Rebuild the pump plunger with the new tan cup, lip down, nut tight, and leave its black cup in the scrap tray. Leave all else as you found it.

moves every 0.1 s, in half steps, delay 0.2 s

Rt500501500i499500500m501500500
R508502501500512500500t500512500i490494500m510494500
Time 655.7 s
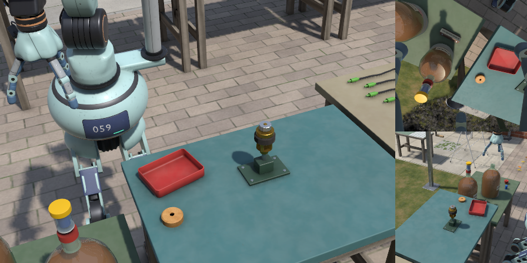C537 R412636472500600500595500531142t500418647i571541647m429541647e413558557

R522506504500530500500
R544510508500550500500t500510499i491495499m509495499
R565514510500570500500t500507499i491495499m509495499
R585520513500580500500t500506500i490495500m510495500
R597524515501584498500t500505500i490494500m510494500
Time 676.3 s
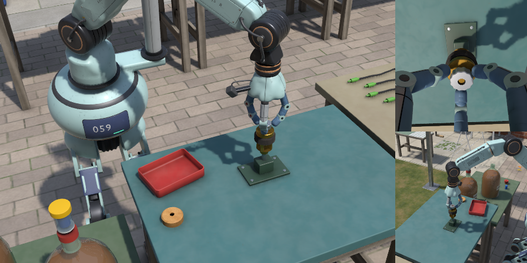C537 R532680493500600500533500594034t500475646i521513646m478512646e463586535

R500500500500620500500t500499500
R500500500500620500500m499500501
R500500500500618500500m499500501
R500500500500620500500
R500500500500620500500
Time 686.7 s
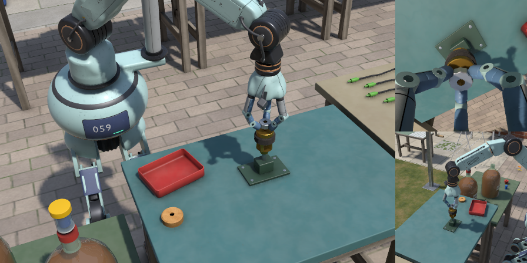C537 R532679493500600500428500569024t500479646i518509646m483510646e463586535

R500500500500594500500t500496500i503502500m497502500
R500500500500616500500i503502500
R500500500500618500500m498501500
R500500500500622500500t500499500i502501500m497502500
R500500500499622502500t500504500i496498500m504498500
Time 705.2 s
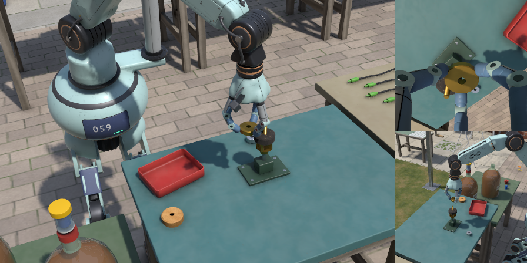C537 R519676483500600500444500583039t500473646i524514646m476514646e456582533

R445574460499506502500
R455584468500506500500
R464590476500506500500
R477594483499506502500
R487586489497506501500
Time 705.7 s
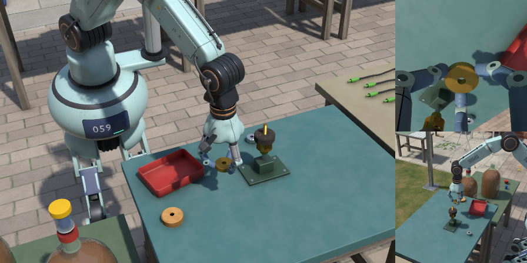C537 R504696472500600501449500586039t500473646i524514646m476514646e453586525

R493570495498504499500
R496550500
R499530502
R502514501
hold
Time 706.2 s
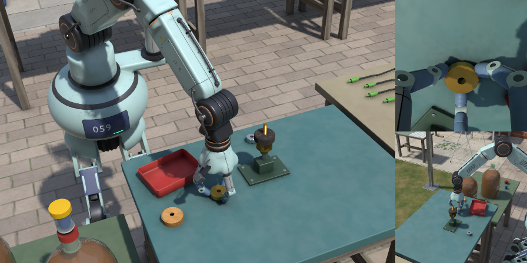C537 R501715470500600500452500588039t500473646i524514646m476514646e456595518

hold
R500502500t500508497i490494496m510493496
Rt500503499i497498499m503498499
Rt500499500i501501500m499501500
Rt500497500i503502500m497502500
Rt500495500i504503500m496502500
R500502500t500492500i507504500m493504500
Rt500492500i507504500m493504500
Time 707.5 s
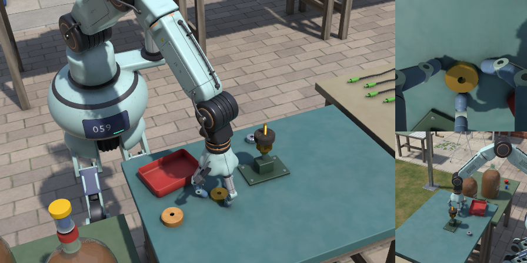C537 R501716470500600500452500588061t500461647i534519647m467519647e457596518

R509418505t500499500i501501500m499501500
R517402511t500495500i504502500m496503500
R525398518
R535402526i502502500
R545406534i501501500
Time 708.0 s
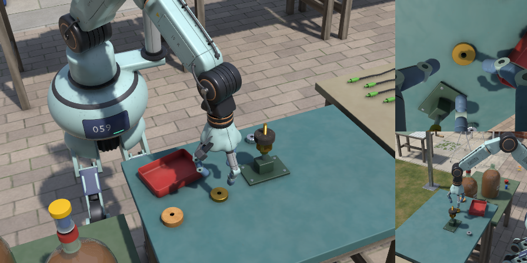C537 R504696472500600499453501588065t500459646i535520647m465520647e453588523

R556416543m499500500
R565428548
R570450552
R570476552
R562508545
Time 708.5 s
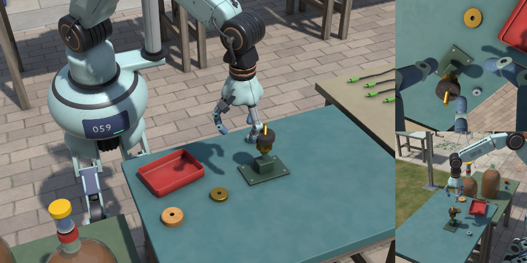C537 R519673483500600499453501588068t500458646i536521647m464521647e454581533

R550534536
R532558523
R517568511
R505560504
R499542502
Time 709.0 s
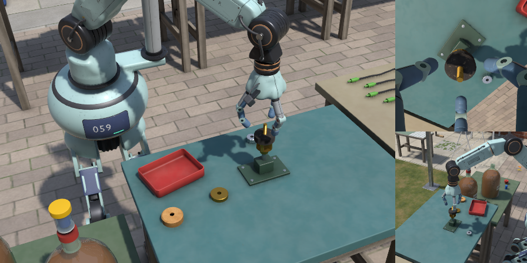C537 R532680493499600500453500588069t500458646i536521647m463521647e463585536

R498520499
hold
hold
hold
Rt500512500i490494500m510494500
Rt500503499i496498499m504498499
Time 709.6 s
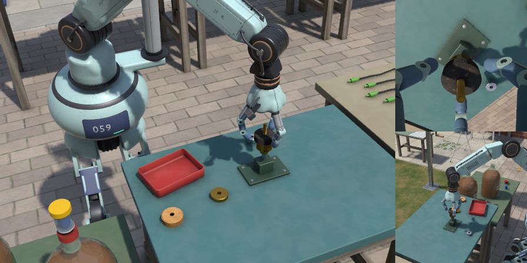C537 R532688493500600500453500588069t500458646i536521647m463521647e465589534

Rt500503500i497498500m503498500
Rt500504500i496498500m504498500
Rt500504500i496498500m504498500
Rt500504500i496498500m504498500
hold
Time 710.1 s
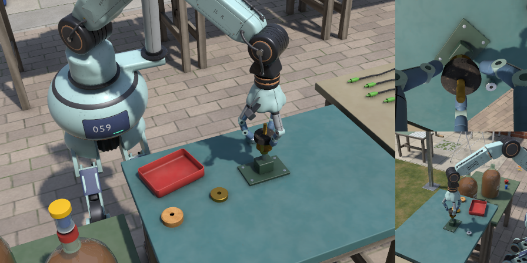C537 R532688493500600500453500588053t500466646i530517647m470517646e465589534

Rt500505499i494496498m506496498
Rt500508497i489494496m511494496
Ri489494496
R500492500
R500478500t500507498
R500460500
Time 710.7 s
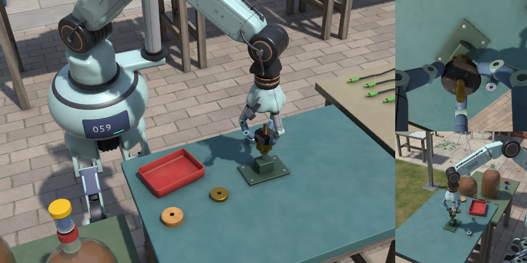C537 R532688493500600500453500588048t500468646i528516646m472516646e465589534

R502444501i491494497
R500430500
R496422500
R485410499500506500500
R471404498500512500500
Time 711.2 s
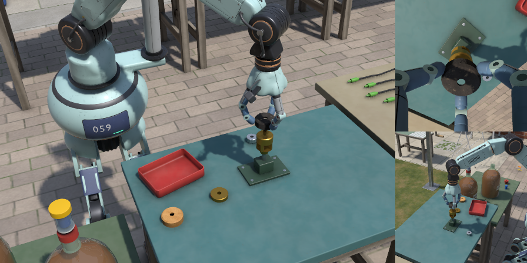C537 R532674493500600500453500588048t500468646i528516646m473516646e462585536

R453412495502520501500
R432434493502530501500
R415464493500534500500
R400492494499534502500
R396520492501534503500
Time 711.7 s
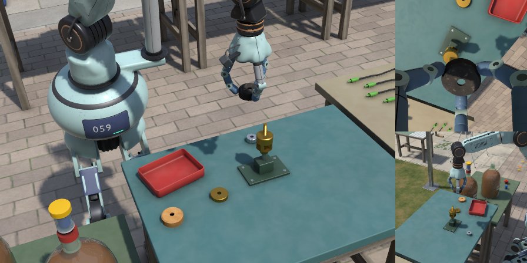C537 R519652492501600500470500595048t500468646i528516646m473516646e451575540

R398542491502536501500
R407556492500536500500
R412566494499536502500
R420576495499534502500
R427584494499534502500
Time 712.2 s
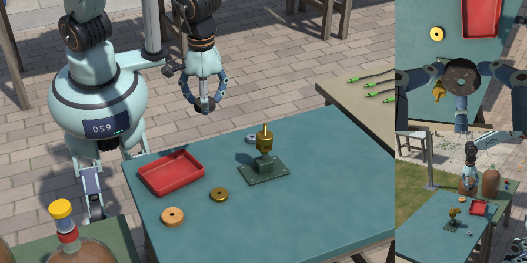C537 R492662490501600500502500600048t500468646i528516646m473516646e435565545

R436592495499534502500
R446596496500534500500i490495497m509494497
R458594497500532500500
R470594499499526502500
R481580499499516502500
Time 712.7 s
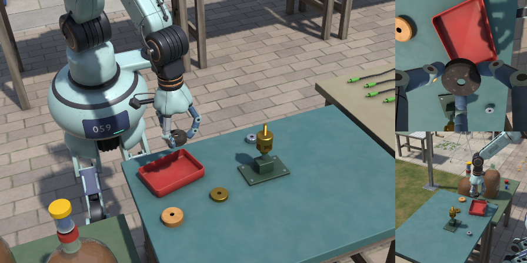C537 R475686489500600500534500594048t500468646i527516646m472516646e432566541

R492556499
R498532499
hold
hold
R500500500
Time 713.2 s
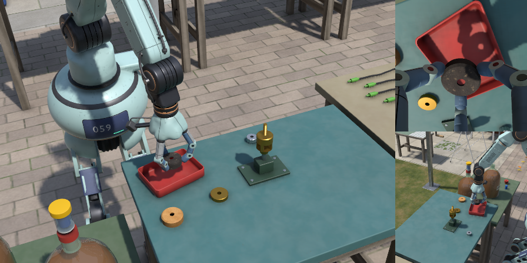C537 R471702488500600500543500590048t500468646i527516646m472516646e437572532

hold
R500508500
R501522503
R501538503
R502550501
R500548500
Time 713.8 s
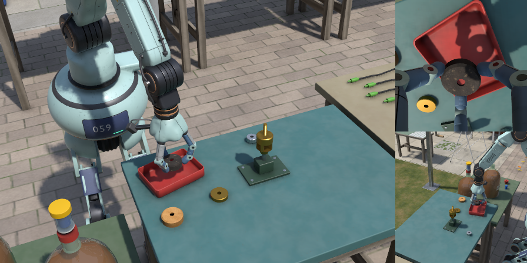C537 R471704489500600500543500590048t500468646i527516646m472516646e438574531

R500538500
R500522500
R500508500
hold
Ri491494497
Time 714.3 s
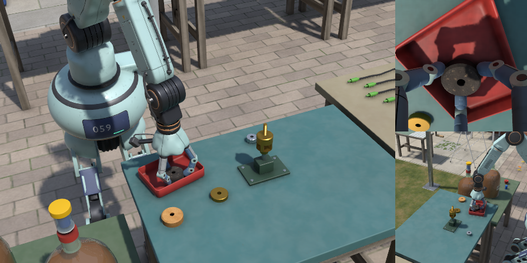C537 R472715489500600500543500590048t500468646i527516646m472516646e442579526

hold
Rt500503499i496497499m505497499
Rt500501500i499500500m500500501
Rt500498500i502501500m498501500
Rt500497500i503502500m497502500
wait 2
R500494500t500499500i501501500m499501500
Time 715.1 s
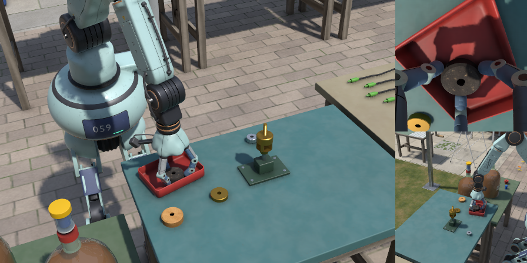C537 R472715489500600500543500590054t500465646i530518646m470517646e442579526

R500480500t500499500i501501500m499501500
R501468498i501501500
R499466497t500499500i501500500
R499470485t500494500i505503500m495503500
R501478464500496500500
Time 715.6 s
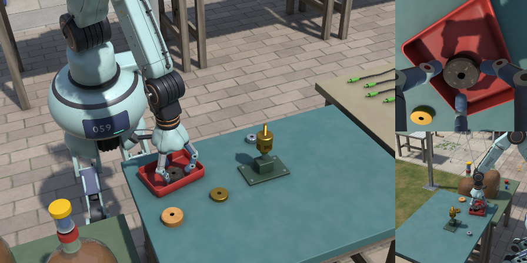C537 R472710489500600500543500590057t500463646i532519646m468518646e441577528

R502486439500490500500
R502490417500486500500
R500492404500486500500
R501494397500486500500
R500496404500486500500
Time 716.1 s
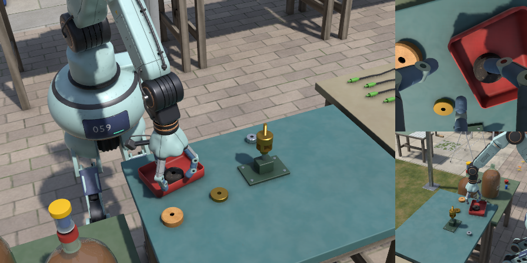C537 R472705474500600500536500593068t500458646i536521646m464521646e439578525

R500500421498490499500
R501506442498494499500
R501512468
R501510485
hold
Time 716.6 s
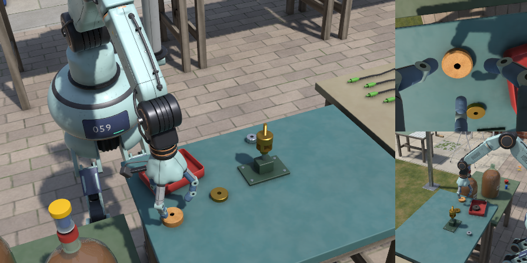C537 R472705453500600500528500596068t500458646i536521646m464521646e440589514

R500502500
hold
hold
R501508503
R501518503
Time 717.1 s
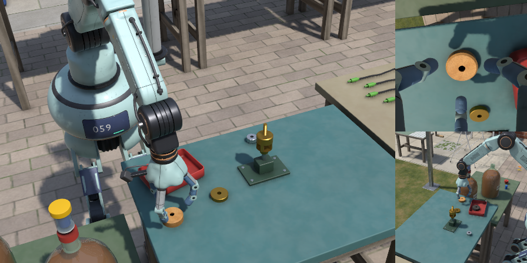C537 R472706452500600500528500596068t500458646i536521646m464521646e440590513

R501532503
R502540501
R502536501
R500524500
R500512500
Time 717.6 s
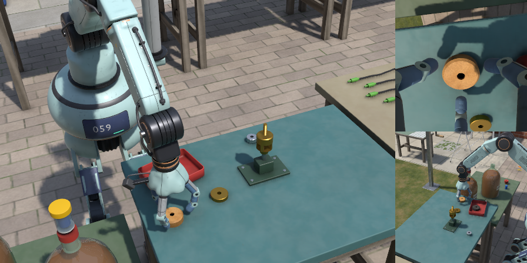C537 R472713452500600500528500596068t500458646i536521646m464521646e442594511

R500504500
hold
Rt500505500i495497500m505497500
Rt500511500i490494500m510494500
Rt500505500i497498500m503498500
Rt500503500i495497499m505497499
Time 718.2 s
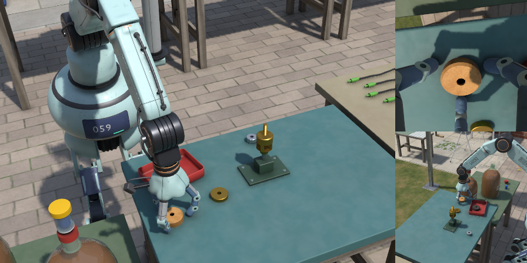C537 R472716452500600500528500596066t500459646i535521646m464521646e442595510

Rt500506499i491494498m509495498
Rt500509498i488493497m512493497
Ri490494497
Rm509495497
hold
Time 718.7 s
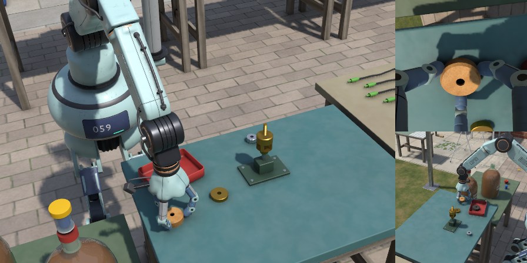C537 R472716452500600500528500596048t500467646i528516646m473516646e442595510

hold
R500484500
R502464501
R510440508
R520420514
R535406522
R542404529
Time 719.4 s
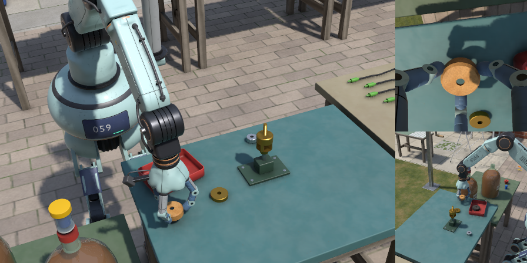C537 R473709453500600500528500596048t500467646i527516646m473516646e441591513

R553406535
R558410539
R561414542
R563418543
R566422545
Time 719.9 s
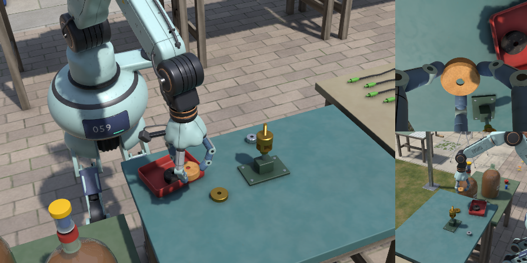C537 R485683461500600499528501596048t500467646i527516646m473516646e442580524

R572428547
R575434550
R578438553
R582450555i490496497
R585464558
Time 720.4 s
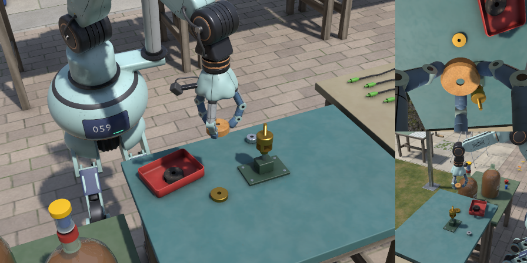C537 R504663474500600499528501596048t500467646i527516646m473516646e446576533

R582488555
R573514549
R560548540
R544574530
R524584516
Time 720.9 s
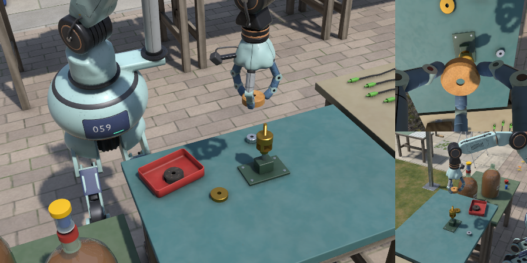C537 R526656488500600500528500596048t500467646i527516646m473516646e456579537

R510580508
R503564503
R500544500
R498524499
hold
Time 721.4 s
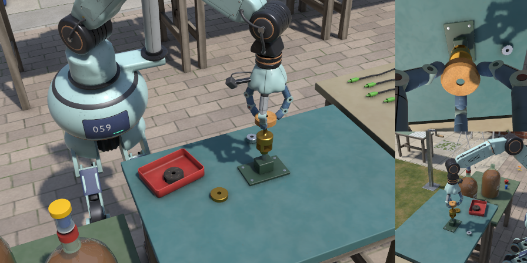C537 R532676493500600500528500596048t500467646i527516646m473516646e463585536

hold
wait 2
R500502500
R500506500
R499508502
R499510502
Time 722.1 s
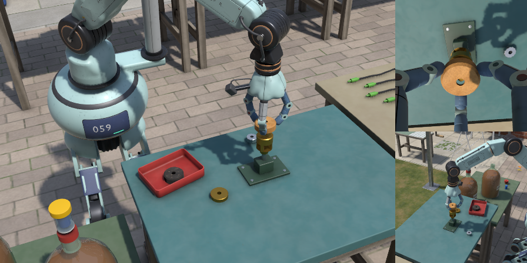C537 R532679493500600500528500596048t500467646i527516646m473516646e463586536

R500512500
R500512500
R500512500
R500512500
R500512500
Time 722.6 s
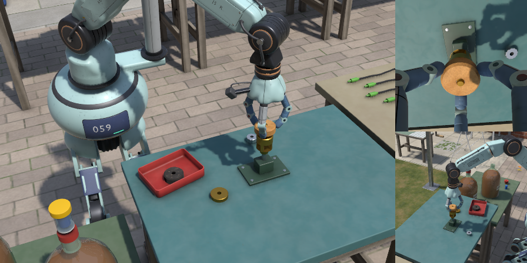C537 R532682493500600500528500596048t500467646i527516646m473516646e464586535

R500510500
R500510500
R500510500
R500510500
R500510500
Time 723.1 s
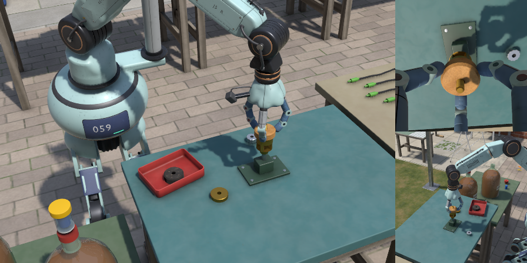C537 R532685493500600500528500596048t500467646i527516646m473516646e464588535

R500512500
R500512500
R500512500
R500510500
R500500500
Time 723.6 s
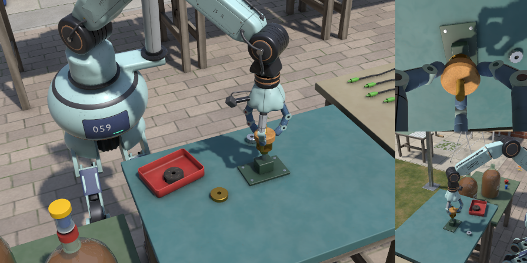C537 R532688493500600500528500596048t500467646i527516646m473516646e465589534

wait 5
Ri491495497
Rt500503499i496497499m504497499
Rt500499500i501500500m499500500
Rt500498500i502501500m498501500
Rt500496500i503502500m497502500
Rt500495500i505503500m495503500
hold
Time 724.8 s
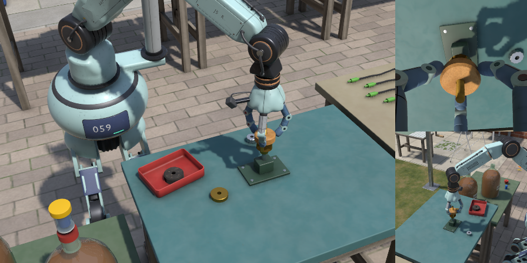C537 R532688493500600500528500596052t500465646i529517646m471516646e465589534

hold
Ri502500500
R500490500
R500478500
R500460500m500501501
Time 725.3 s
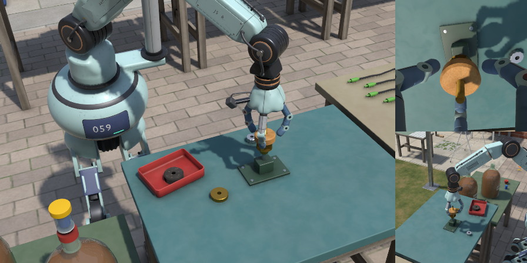C537 R532688493500600500528500596063t500460646i534520646m466519646e465589534

R500446500
R495440496
R488446491i499500501m501499500
R474458479t500502500i497498500m504498499
R453478465t500506500i492496499m508495498
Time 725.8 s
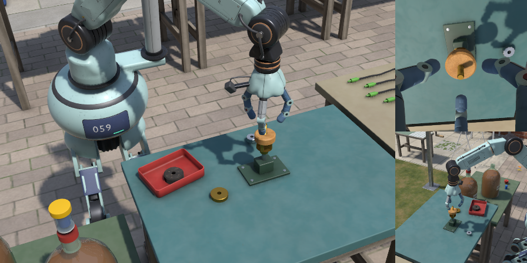C537 R531676492500600500528500596063t500460646i534520646m466520647e462585536

R439504453t500502500i497498499m503498499
R429530445t500499501i502501501m497501501
R429550445i504502501
R434564449
R440578456t500499500m499501500
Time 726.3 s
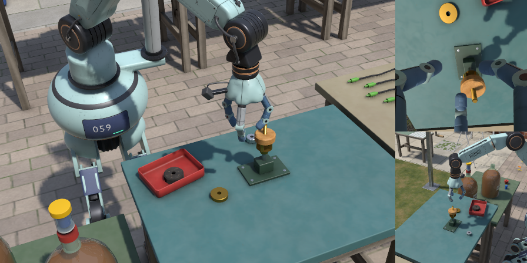C537 R517676481500600500528500596057t500463647i531518646m469518646e455581533

R448584461
R462586471
R473584481
R485572490
R493552495
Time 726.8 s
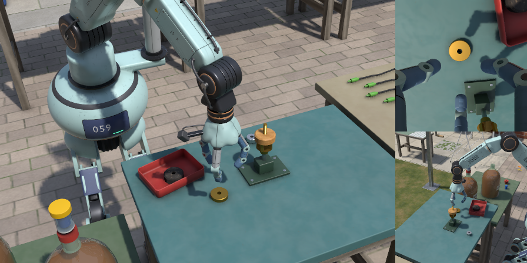C537 R503697471500600500528500596061t500461647i533519647m467519647e453586524

R498528499
hold
hold
R500502500
R502510501
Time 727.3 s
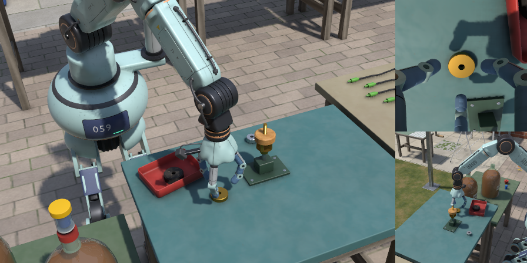C537 R501707470500600500528500596061t500461647i533519647m467519647e454592520

R502518501
R500530500
R500538500
R500534500
R500526500
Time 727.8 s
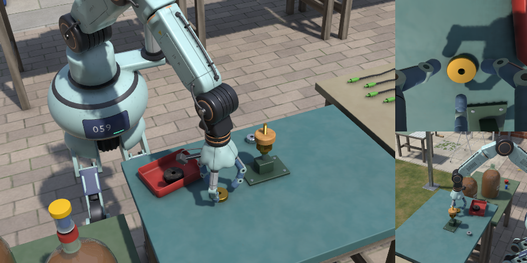C537 R501712470500600500528500596061t500461647i533519647m467519647e456594519

hold
R499504502
Rt500512500i490494500m510494500
hold
Rt500505500i496498500m504498500
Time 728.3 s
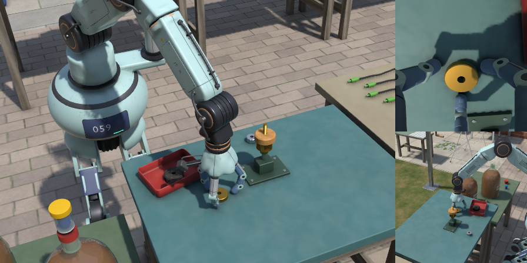C537 R502716470500600500528500596060t500462647i533518646m467519647e457596518

Rt500505498i494497498m506497498
R500504500t500508497i489494496m510495496
Rt500511496i486492495m513493495
hold
hold
